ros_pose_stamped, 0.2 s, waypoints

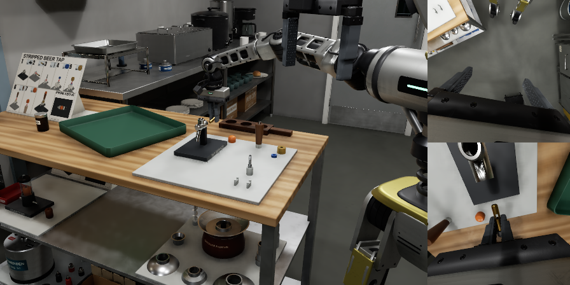R 160 -772 952, -5 -4 -100, 58 -81 0, 11. L 404 8 1301, 0 0 -100, 0 100 0, 110. Base. Camera 811 452 1406, -43 -82 -37, -88 47 0
right_pose: {position: {x: 0.1604, y: -0.7715, z: 0.9523}, orientation: {x: 0.952, y: 0.304, z: -0.030, w: 0.009}}
right_gripper: {position: 0.0106}
left_pose: {position: {x: 0.4038, y: 0.0076, z: 1.3006}, orientation: {x: -0.001, y: 1.000, z: 0.000, w: 0.000}}
left_gripper: {position: 0.1100}
base: {forward: 0.0000, left: 0.0000, turn_left: 0.000}

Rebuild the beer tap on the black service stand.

right_pose: {position: {x: 0.1680, y: -0.7658, z: 0.9534}, orientation: {x: 0.952, y: 0.304, z: -0.016, w: 0.006}}
right_gripper: {position: 0.0000}
left_pose: {position: {x: 0.4038, y: 0.0077, z: 1.3007}, orientation: {x: -0.001, y: 1.000, z: 0.000, w: 0.000}}
